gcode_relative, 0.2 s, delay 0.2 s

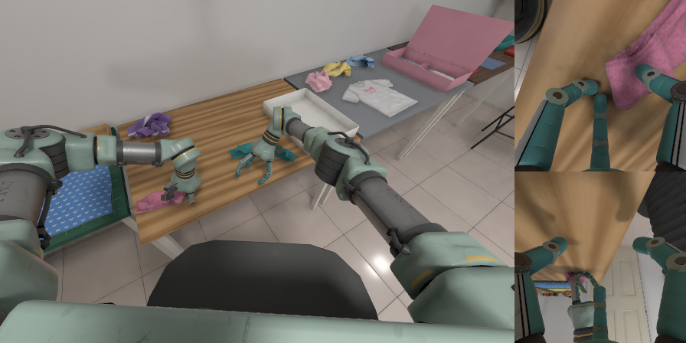R 554 58 837, -34 46 -82, -94 -18 29, 89, tips 0 -53 147, 46 26 146, -46 26 147. L 463 283 799, -2 22 -98, -8 97 22, 37, tips 0 56 147, 10 -6 147, -10 -6 147. Base. Head 3 52. Camera 103 6 1424, 62 3 -79, 5 -100 0

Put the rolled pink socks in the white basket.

T1 G91 G1 X0.0 Y0.0 Z0.0 A0.0 B0.0 C0.0 S90.0
T2 G91 G1 X-0.8 Y1.6 Z0.3 A0.5 B0.1 C0.0 S33.4
T2 M100 (thumb) 0.0 -5.6 -0.1
T2 M100 (index) -1.9 0.8 0.0
T2 M100 (middle) 1.9 0.8 0.0
